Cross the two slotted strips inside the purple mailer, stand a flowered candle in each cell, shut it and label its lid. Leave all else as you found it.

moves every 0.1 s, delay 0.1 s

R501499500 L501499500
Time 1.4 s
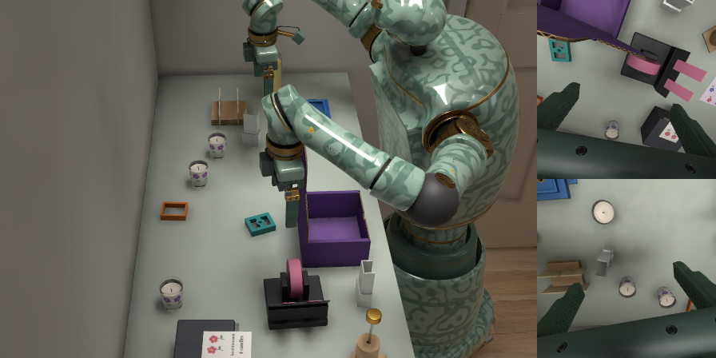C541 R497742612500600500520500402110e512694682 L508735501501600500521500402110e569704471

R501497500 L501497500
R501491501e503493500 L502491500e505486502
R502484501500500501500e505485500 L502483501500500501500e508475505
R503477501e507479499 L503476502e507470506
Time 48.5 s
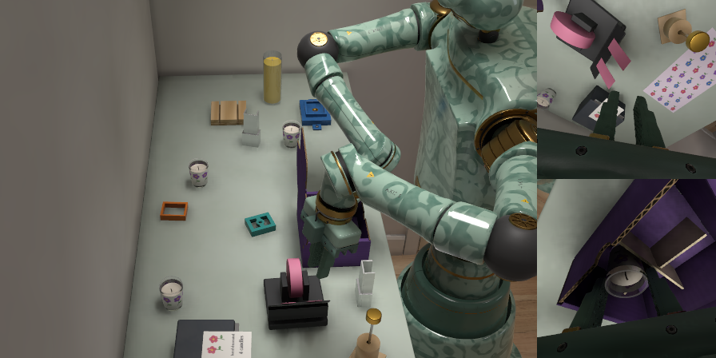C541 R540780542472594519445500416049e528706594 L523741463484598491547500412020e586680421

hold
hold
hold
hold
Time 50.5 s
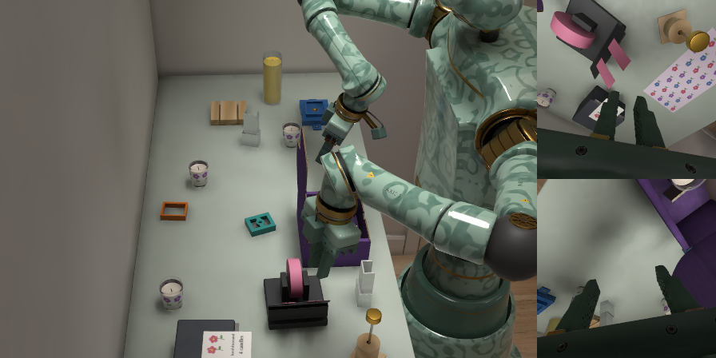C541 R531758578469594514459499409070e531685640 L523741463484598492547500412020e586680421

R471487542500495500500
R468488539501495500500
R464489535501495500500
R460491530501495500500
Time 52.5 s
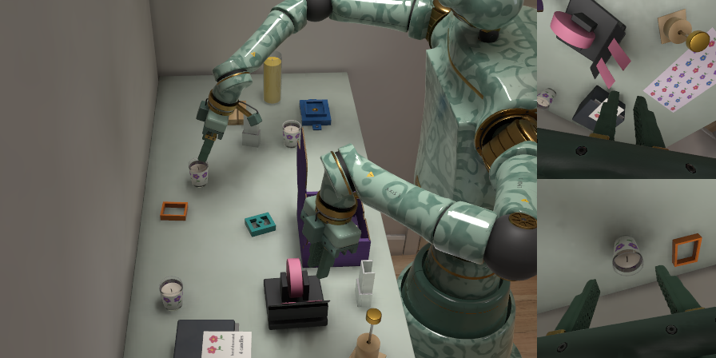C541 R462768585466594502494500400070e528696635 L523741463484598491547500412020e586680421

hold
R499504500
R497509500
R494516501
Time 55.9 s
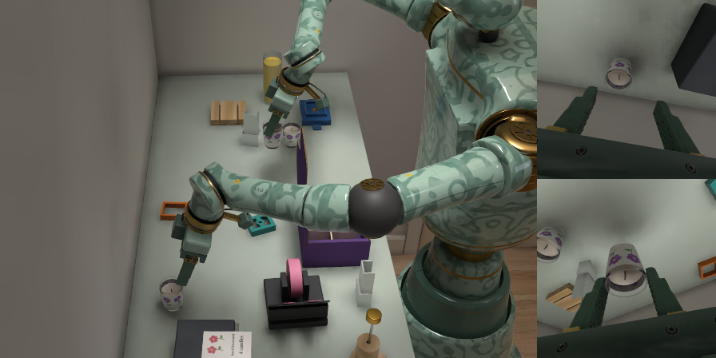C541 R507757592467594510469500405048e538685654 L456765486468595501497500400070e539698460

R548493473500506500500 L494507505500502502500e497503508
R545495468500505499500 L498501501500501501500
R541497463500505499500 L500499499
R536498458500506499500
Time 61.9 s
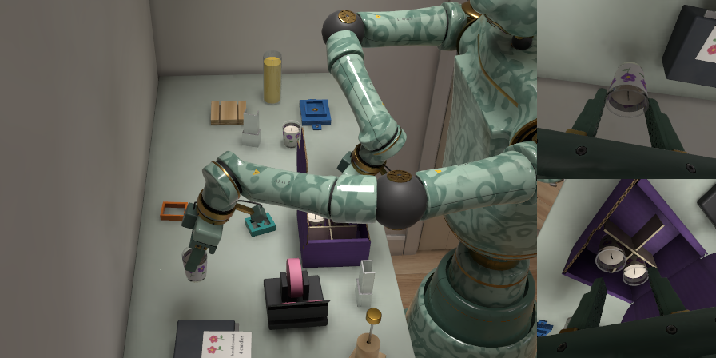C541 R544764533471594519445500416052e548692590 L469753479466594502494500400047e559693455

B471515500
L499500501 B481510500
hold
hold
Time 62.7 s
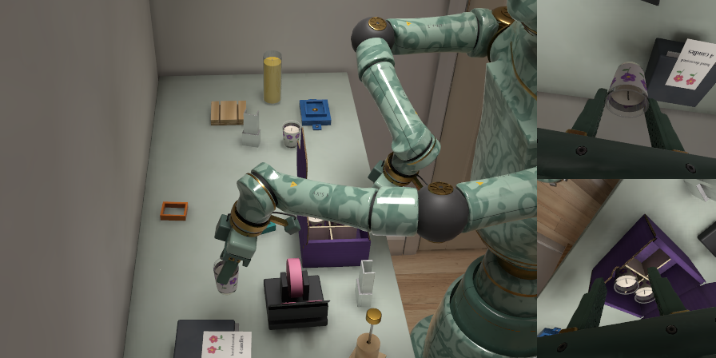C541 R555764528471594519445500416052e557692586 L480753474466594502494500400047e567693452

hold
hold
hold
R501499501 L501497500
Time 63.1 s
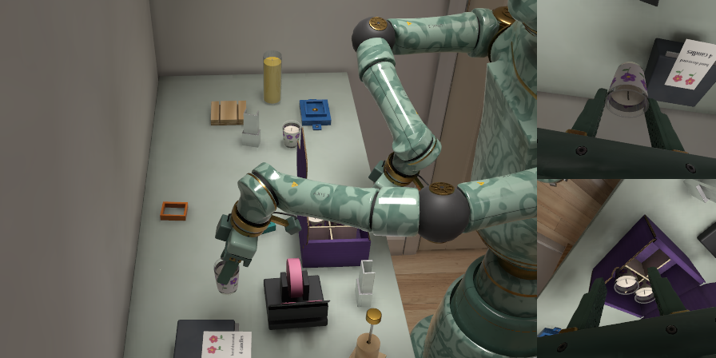C541 R555764528471594519445500416052e557692586 L480753474466594502494500400047e567693452

R499495505 L501492499500499500500
R497490510 L503484497500497500500
R493484521 L512474496500494500500
R489481532 L523467496500492500500
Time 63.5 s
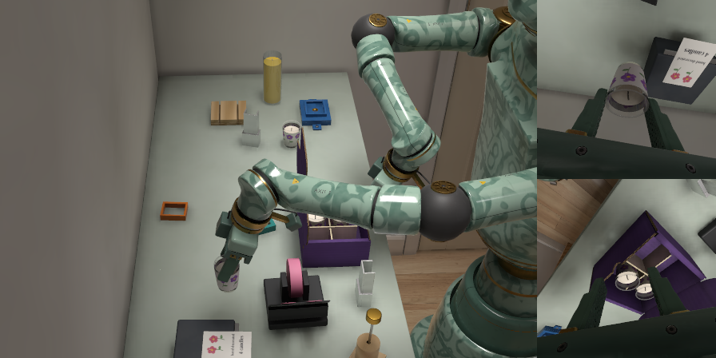C541 R555762530471594518445500416052e557691588 L480750473466594501496500400047e568691451

R487483541 L536471500500491500500
R485488546500500500518 L546479504500490499500
R483493548 L552487508500490499500
R483496548e508497548 L554493511500490499500e522477478
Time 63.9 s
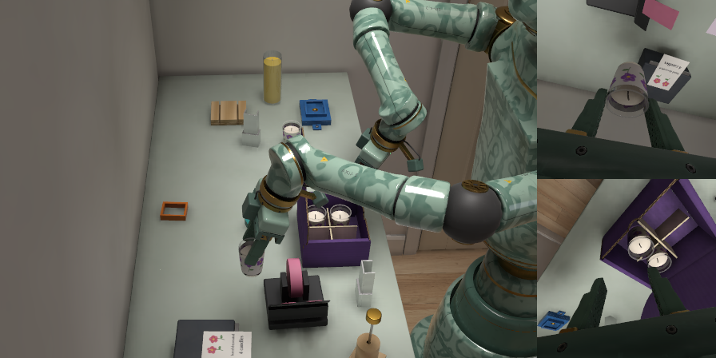C541 R549756547471594518445499416053e557685606 L494738473465594496509500400047e576681439

R483497548e511499547 L554498515500490499500e518478486
R483498548501501501500e514499545 L553502519500490499500e514481492
R482500549 L551506523500490499500
R482502548 L548509526500490499500
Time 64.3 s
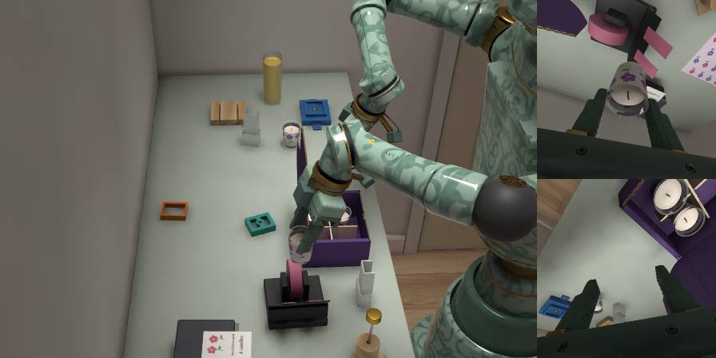C541 R540754571471594518445499416070e564684633 L520737481466594491526500403047e585670432

R482503548 L544511531500490499500
R482504548 L540514536500490499500
R482506547 L535516540500491499500
R482507547 L529518543500491499500
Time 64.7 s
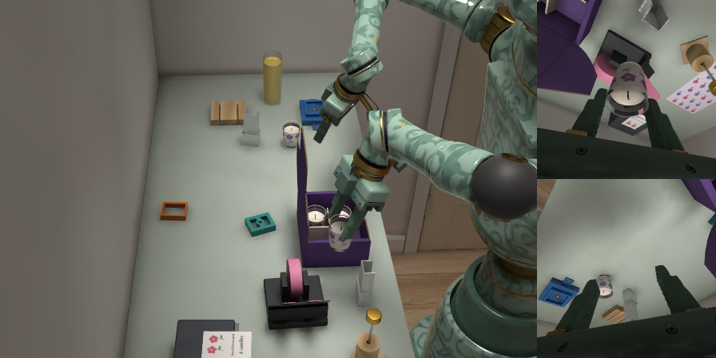C541 R532756592472594519445500416070e574685649 L538743495468594486541500409047e580664442

R481509546 L520520546501490500500
R482512545 L513521547501490500500
R482516541 L506521547501491500500
R484519535 L501519544501492500500
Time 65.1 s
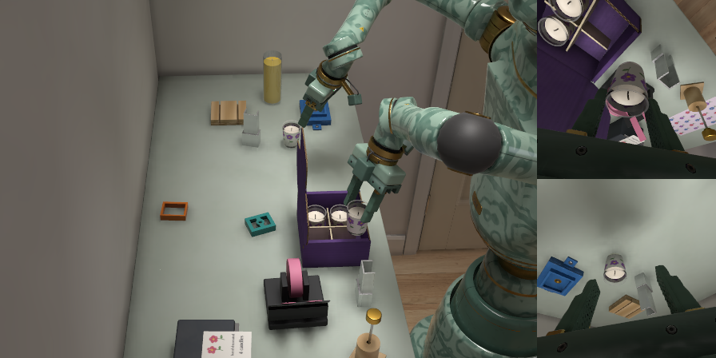C541 R525760610472594519445500417070e581688657 L546750512471594482552500415047e573663460

R488516524 L499514533501494500500
R493511513 L498508520501496500500
R497504504 L499503509
hold
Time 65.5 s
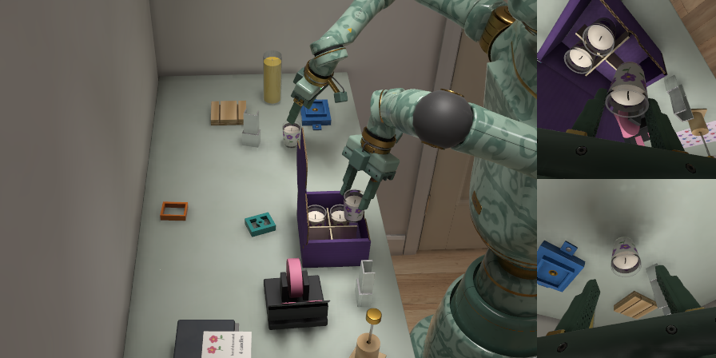C541 R520768622472594519445500417070e584692660 L545757527473594479561500420047e569667478

hold
hold
hold
L500499499
L499499499
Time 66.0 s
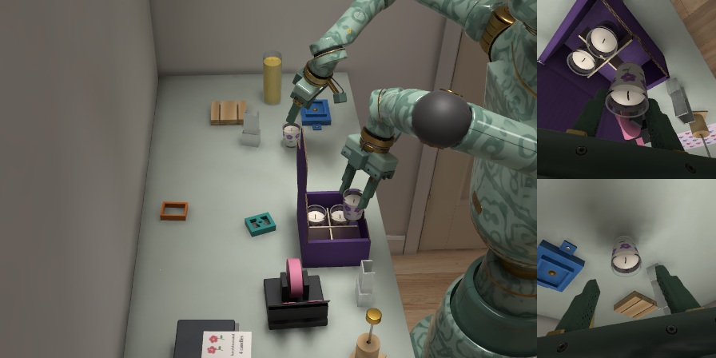C541 R520768622471594519445500417070e584692660 L545757527473594480560500420047e569667478

hold
hold
hold
R499504501 L498502499
R498509502 L495507497
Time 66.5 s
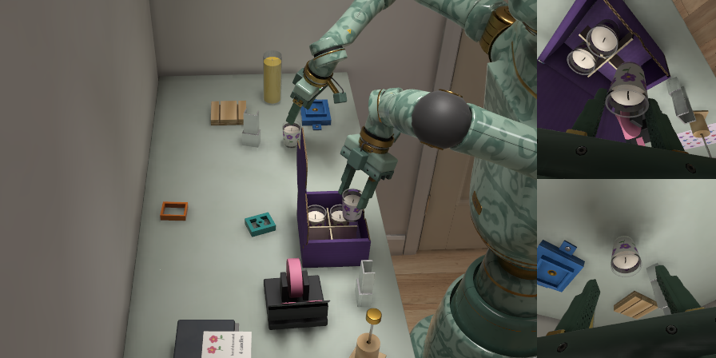C541 R519768622471594519445500417070e583693660 L545757527473594480560500420047e568667477

R496515504 L492516496
R494520505 L492523496
R493521505 L495529498
R495518504 L499531500
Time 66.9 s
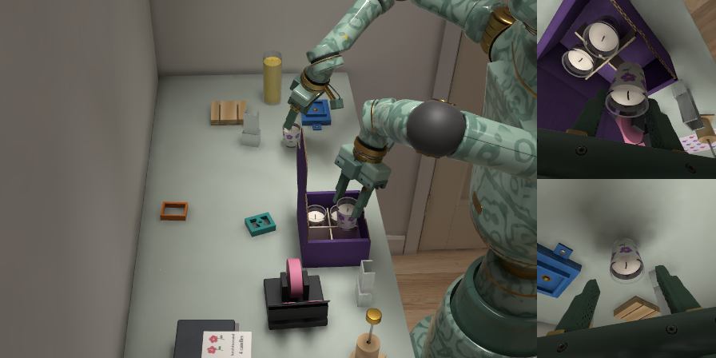C541 R518774623472594519445500417070e582695659 L542764526473594480561500420047e567672477

R497512502 L501529500
R498507501 L501525500
L500518500
R500500500500501500500 L500512500
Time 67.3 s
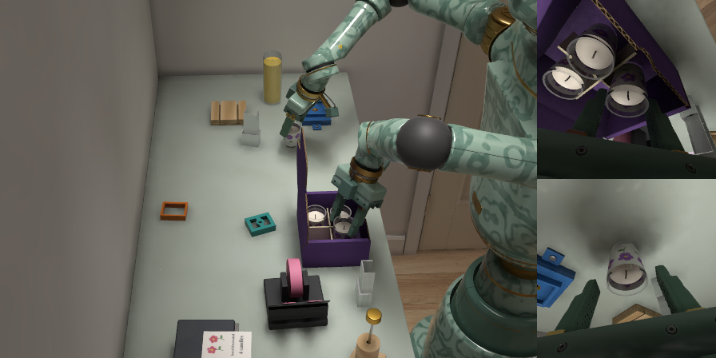C541 R516780625472594519445500416070e581698658 L541777526473594480560500420047e564681479

L501507500
L501503500
hold
hold
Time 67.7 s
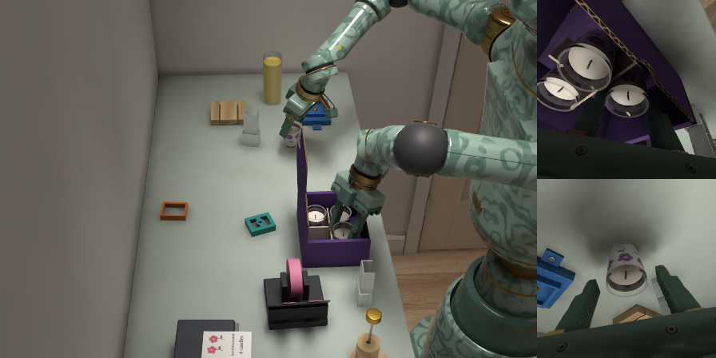C541 R516781625472594519444500417070e580698657 L541781526473594480560500420047e563684480

R500500500500500500472 L500502500500500500510
L500502500500500500505
hold
hold
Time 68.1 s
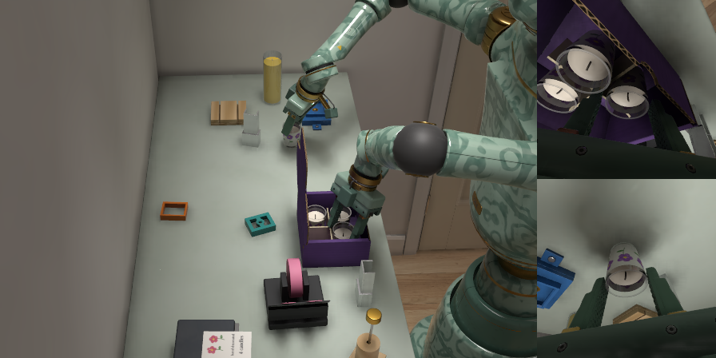C541 R516781625472594519444500417048e580698657 L541781526473594479560500420052e563685480

L501499500
hold
hold
R501495500 L501496499
R503490498 L501490499
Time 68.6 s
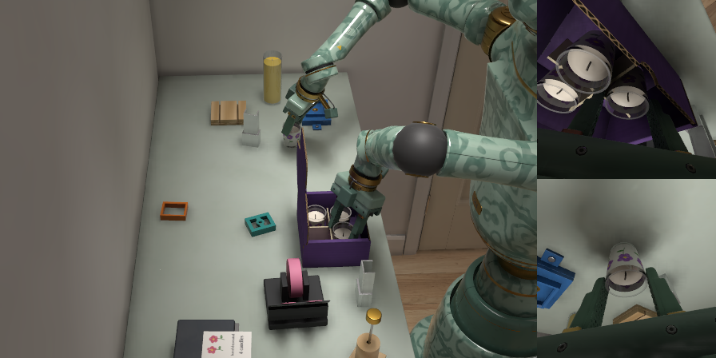C541 R516781625472594519444500417047e580698657 L541781526473594480560500420052e563684480

R509481493 L501480499
R516474487500501500500 L500470497e504482491
R521471476500502500500 L500462489499501501500
R522472465500502500500 L499459480499502501500
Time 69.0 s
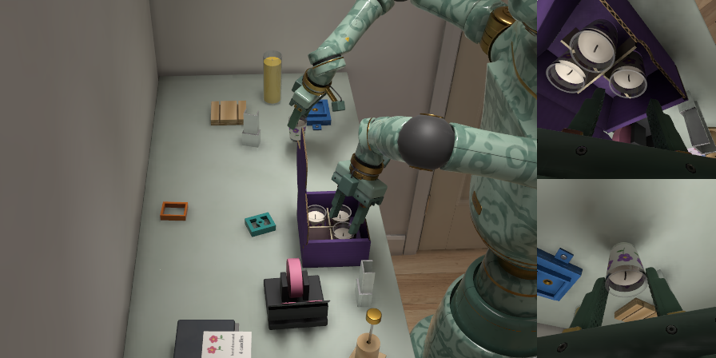C541 R520772621472594519443500418047e582695659 L541771525472594479560500420052e565679478

R519475456500502500500 L498463469499503501500
R516479451500502500500 L497468460499503501500
R513483449500502499500 L496473454499503501500
R511484448500502499500 L496477452498503502500
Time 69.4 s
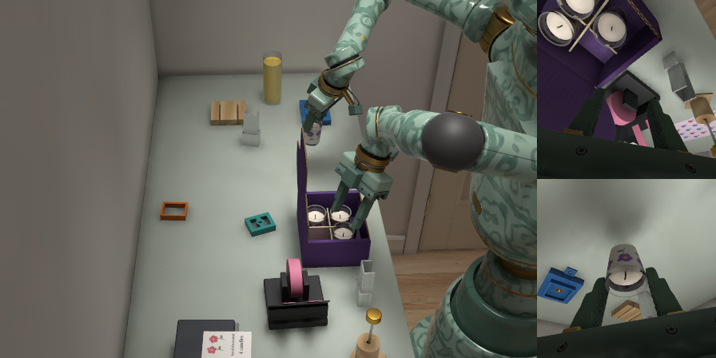C541 R528762601472594520441500419047e577690653 L540755510470593480557501418052e570667463

R510486448500502500500 L496480450498503502500
R509487447500502500500 L497482449498503501500
R508488447500502500500 L497483449499503501500
R507490447500502500500 L496484449499503502500
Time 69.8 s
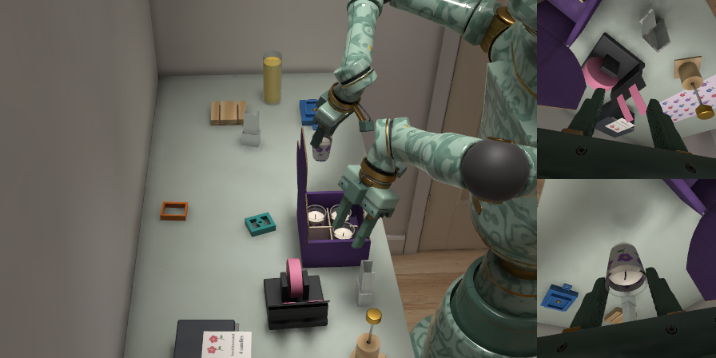C541 R532755575473594522438501422047e563685631 L538746485466592480552501414052e584664437

R506491447499502500500 L496486452498503502500e530516456
R506492447499502500500 L497488456498503501500e528521461
R505493446500502500500 L498491466
R505495446500502500500 L499494479499501501500
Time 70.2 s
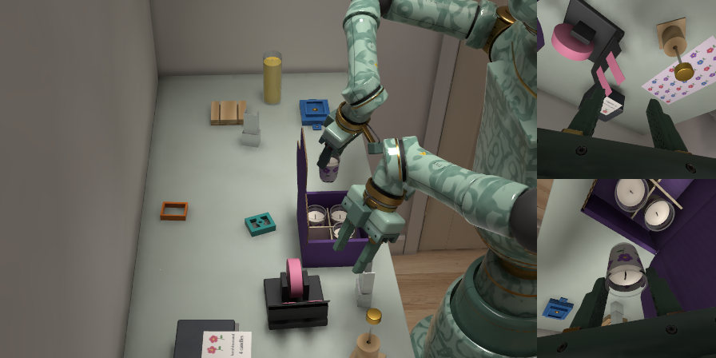C541 R534752551474594523435501424047e557683608 L536741467464591480548500412052e596671421

R504498447499502500500 L499497491
R504501448499502500500 L500499498
R503506450
R502510455499501501500e506515456
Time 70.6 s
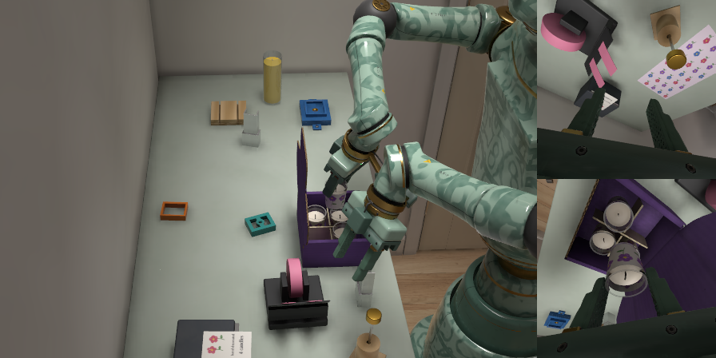C541 R535752531475594524433501426047e557684591 L536740464463591480547500412052e598671419

R502512468499501501500
R501510482500501500500
R499505493
hold
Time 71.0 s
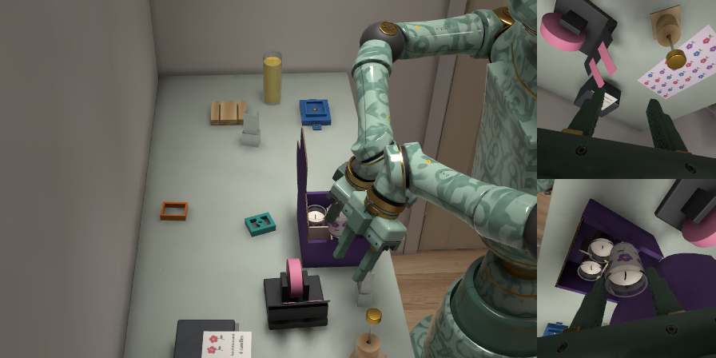C541 R536757518476594524431501427047e560690575 L536740464463591480547500412052e598671419

hold
hold
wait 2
R500499501
R500499502
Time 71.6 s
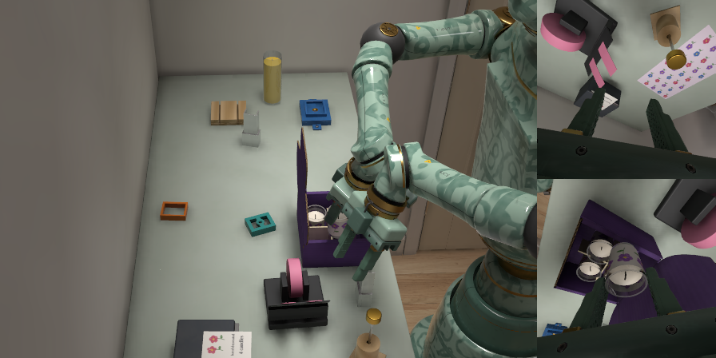C541 R536757518476594524431501427047e560690575 L536740464463591480547500412052e598671419

hold
hold
hold
R497501503
R493502507
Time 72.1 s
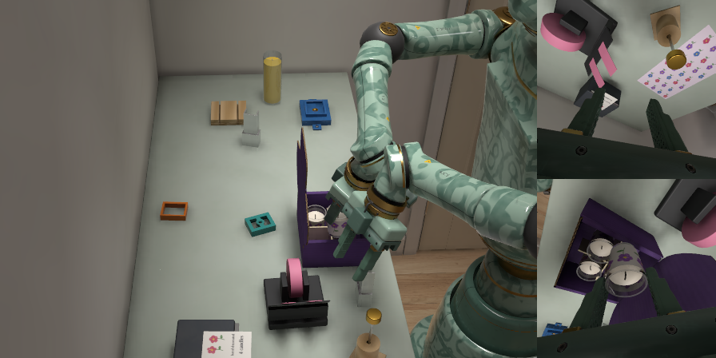C541 R535757519475594524431501427047e560690576 L536740464463591480547500412052e598671419

R487504513
R483506517
R484511517
R487516513
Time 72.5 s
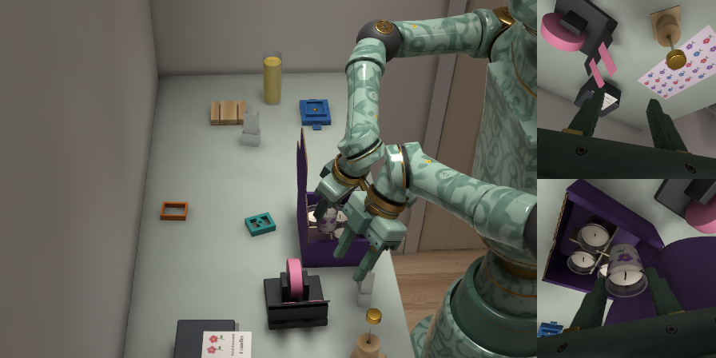C541 R529760525476594524431501427047e558691580 L536740464463591480547500412052e598671419

R492523507500500501500
R498530502
R502538503
R499532500
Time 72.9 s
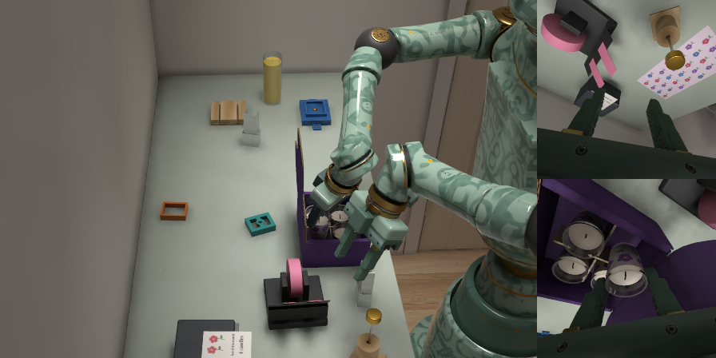C541 R526773528475594524431500427047e558700581 L536740464463591480547500412052e598671419

R501520499
R502512500
R501507501
R500504501499500500510
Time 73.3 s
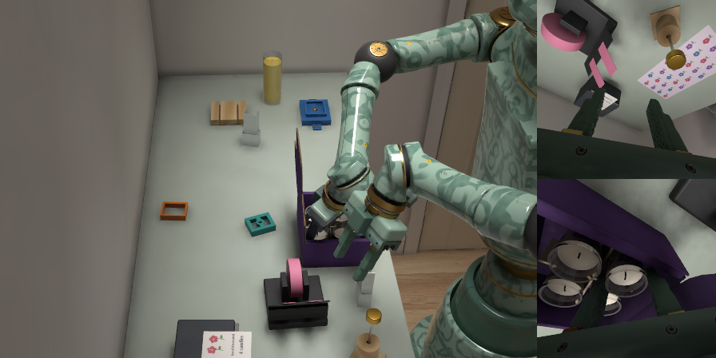C541 R526780527475594524432500427048e558704580 L536740464463591480547500412052e598671419

R500503500499500500505
hold
hold
hold
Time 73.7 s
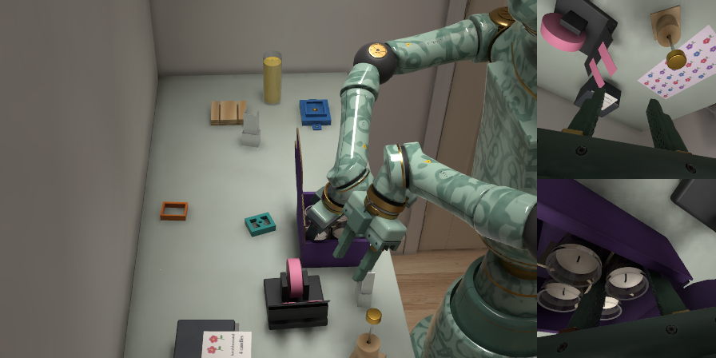C541 R526781527475594523432500427053e558705580 L536740464463591480547500412052e598671419

hold
R500499501
hold
hold
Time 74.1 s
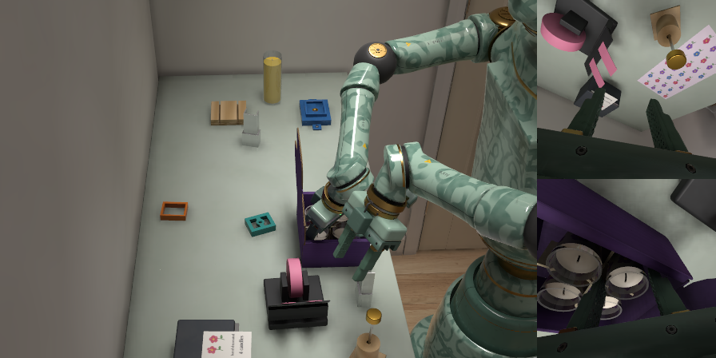C541 R526781528475594523432500427053e558704581 L536740464463591480547500412052e598671419

hold
hold
hold
hold
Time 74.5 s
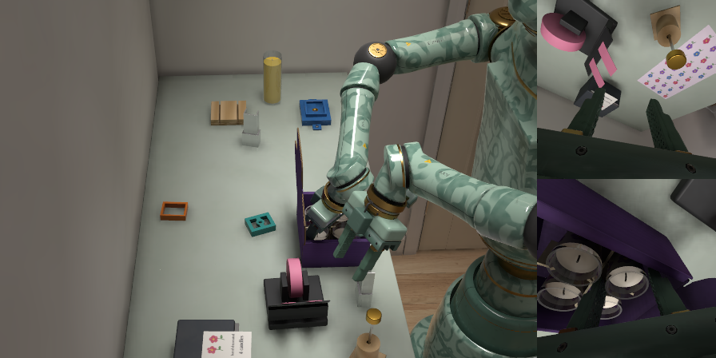C541 R526781528475594523432500427053e558704581 L536740464463591480547500412052e598671419

hold
hold
hold
R500496500 L500497502500502500500
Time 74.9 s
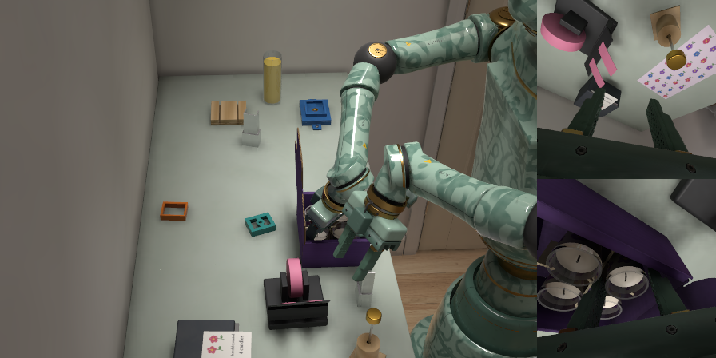C541 R526781528475594523432500427053e558704581 L536740464463591480547500412052e598671419

R501490500e499497500 L500494505500505500540
R503480500500499500500e498490503 L501491511500510500540
R506471500500497500500e498482506 L501490517500514500540
R514467500501492501500 L501492522500516500525
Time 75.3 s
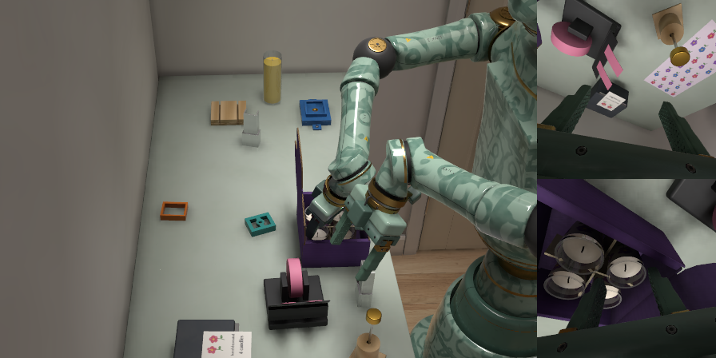C541 R527773527474594523433500426053e557700582 L536737469460591485535500406094e598671419

R522467500501488501500 L501496526499517500500
R529470502500485501500 L500500528500517501500
R532472505500482501540 L500501528500517501500
R533474508501481501540 L501503527500517500500
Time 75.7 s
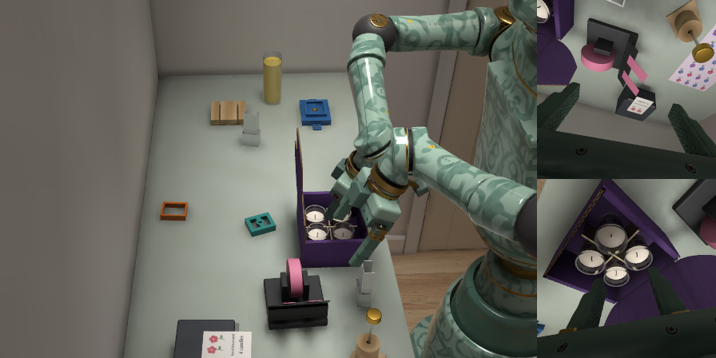C541 R539759528468593516452499412053e557688589 L536737480457590495509499400110e595671422

R533475512501481501540 L500503527500518500500
R531476517501481501528 L500505527500518500500
R528477522500482501500e503482528 L499505527500517500500
R524478527500482501500e504484534 L499506527500517500500
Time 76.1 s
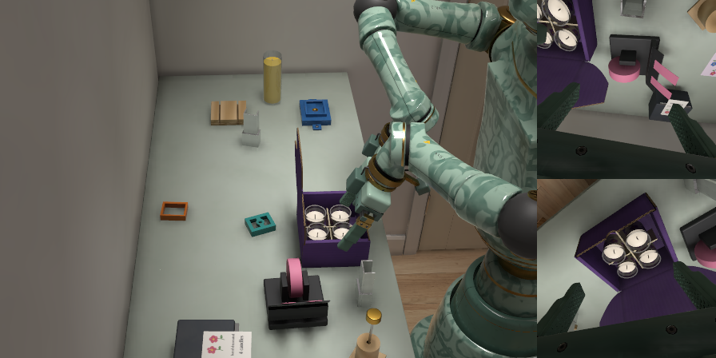C541 R552749535462592507478498402110e558679599 L536739492458591507482499402110e590673425

R518481532501481501500e506486540 L499507527500517501500
R508484536501481501500 L497508524500517501500
R498487537501481501500 L495507520500515500500
R487492535501481501500 L496507515500511500500
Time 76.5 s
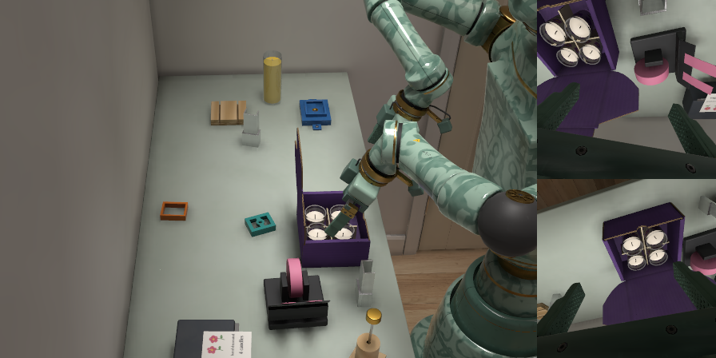C541 R556741550460592496508499400110e562673620 L534742503461590517458499409110e584677429

R477496530501482501500 L497504509500507500500
R469500523500482502500
R463502517500482502500 L500500500
R462503512501482502500
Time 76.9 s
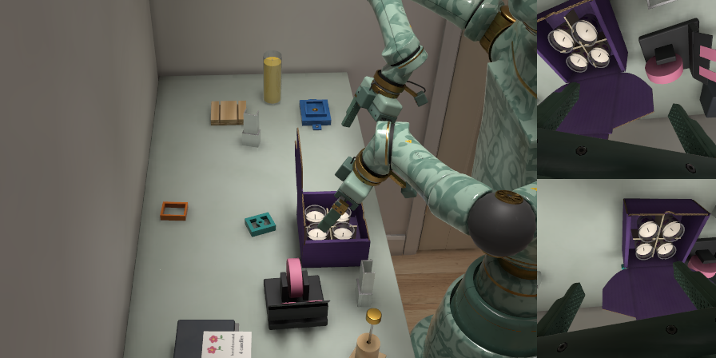C541 R543741560461591485535500406110e569677639 L533743505462590519453499412110e583678430

R463504507501483502500
R472504504500488501500
R483502502500493501500
R492500500500496501500
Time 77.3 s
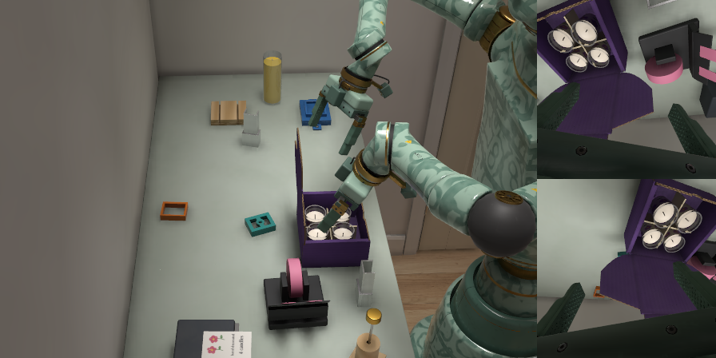C541 R531743563463590478552501415110e571680643 L533743505462590519453499412110e583678430

hold
hold
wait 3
R501499499
hold
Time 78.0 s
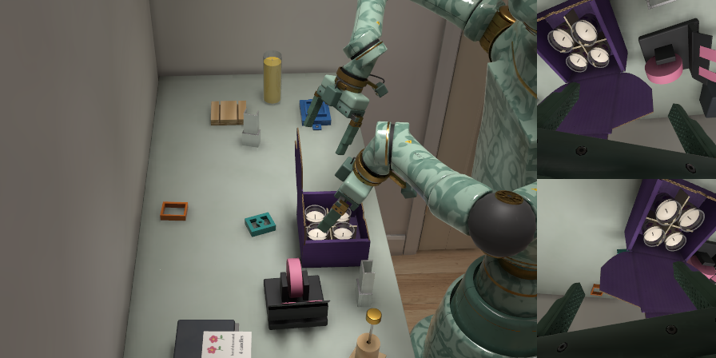C541 R530743563463590478554501416110e571680643 L533743505462590519453499412110e583678430

hold
R501500500
hold
L500500500
R497501499 L497502500
R493504499 L494504501
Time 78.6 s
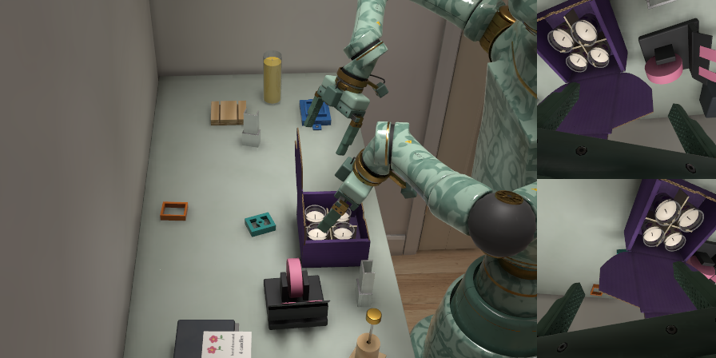C541 R530743562463590478554501416110e570680643 L533744505462590519453499412110e583679430

R488508498500500499500 L489507501
R484510497 L484509502501501499500
R481511497500500499500 L481511502
R481511497500499499500 L481511502500500499500
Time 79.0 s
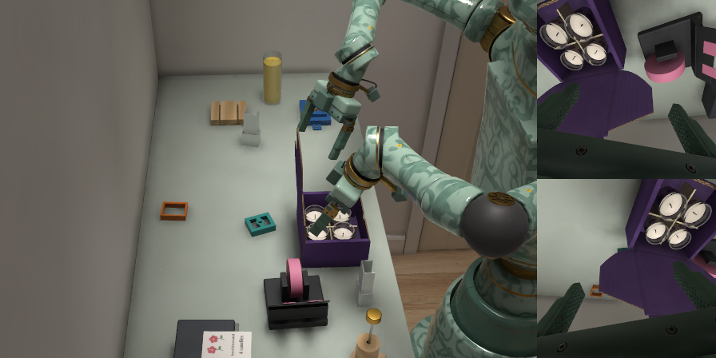C541 R525746562464591478554501416110e569682641 L529747506463591520453500412110e581681432

R482511496 L482511503500500499500
R484510495500500499480 L484509505500500499480
R488506491 L488506508
R492502488500500500460 L492503511500500500460
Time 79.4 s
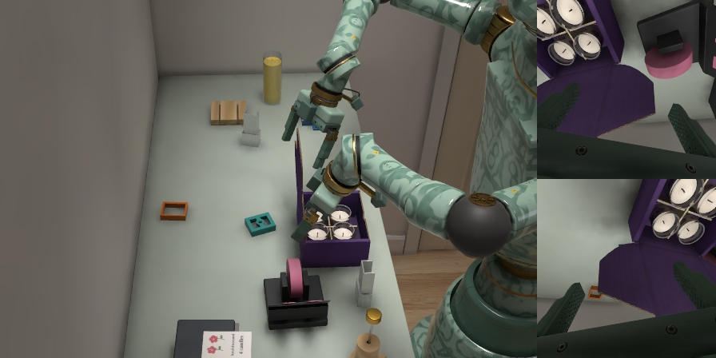C541 R516752560466592478554500416110e565686635 L520752507465592520452501412090e576685437

R496500488500500500460 L495501512
R498500489500500500460 L498500511
R500499496499500501479 L500499505
R502499501500500501473 L502499501501501501480
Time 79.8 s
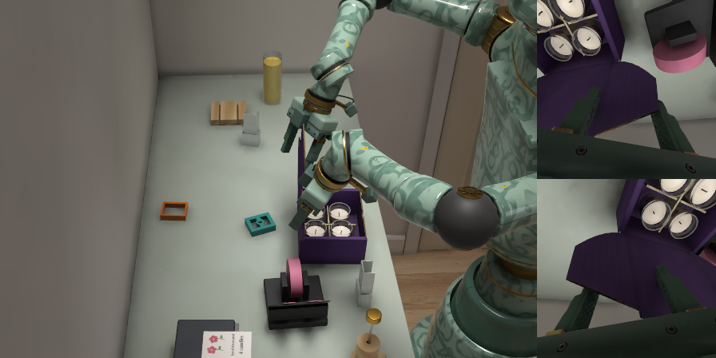C541 R514752555467592477554499416063e563687632 L517753511465592519453500412063e574685441

R503500506 L504499495500500501500
R505499508500501501489 L506499491501498501489
R509499509499503501500 L509499492501497501500
R512499510498506501494 L512499492502495501494e507495491
